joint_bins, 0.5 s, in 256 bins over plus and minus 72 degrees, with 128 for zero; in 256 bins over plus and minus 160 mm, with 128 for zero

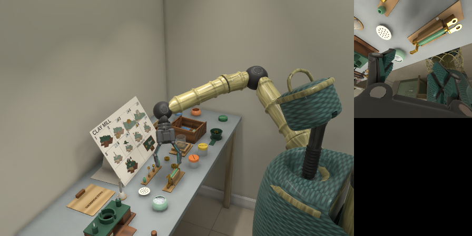R joints 121 29 66 102 149 72 -85, 622 43 132, -41 35 -84, -64 -76 -1, 85. Torso joints 395. Camera -162 896 956, 58 -67 -46, -77 -64 -2

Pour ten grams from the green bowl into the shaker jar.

123 107 135 124 125 134 114 195 128
